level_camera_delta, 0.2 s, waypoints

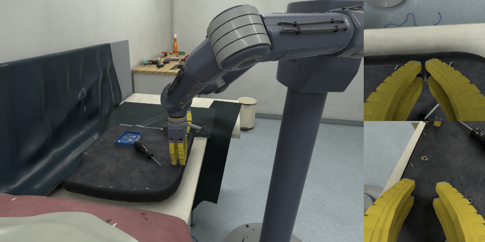R -3 468 954, 1 64 -77, -100 -2 -4, 31. L -4 476 749, 5 100 -1, -14 0 -99, 5. Camera 563, 0 39 92, 100 -1 0

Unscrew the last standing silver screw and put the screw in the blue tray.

R501506500500500499499 L499503500500500500496
